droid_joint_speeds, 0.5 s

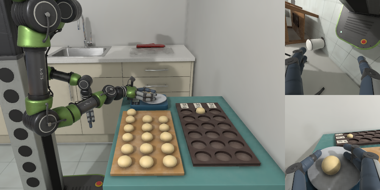R joints -48 -14 109 -50 -16 145, 498 48 909, 99 -7 -12, -7 -100 0, 55, tips 0 -37 145, 12 36 146, -12 35 146. L joints -4 -52 126 0 -74 -71, 147 129 713, 16 -63 -76, -19 74 -65, 126, tips 0 75 145, 12 -74 147, -12 -74 147. Torso joints 577. Base. Camera 383 -1051 1351, 5 93 -38, 100 -6 -2

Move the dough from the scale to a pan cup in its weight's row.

[0.02, 0.01, 0.12, 0.54, -0.14, -0.46, 0.56, 0.000, 0.000, 0.000, 0.000, 0.000, 0.000, 0.000, 0.000, 0.000, 0.00, 0.00, 0.00, 0.00, 0.00, 0.00, 0.00, 0.000, 0.000, 0.000, 0.000, 0.000, 0.000, 0.000, 0.000, 0.000, 0.000, 0.000, 0.000, 0.000]
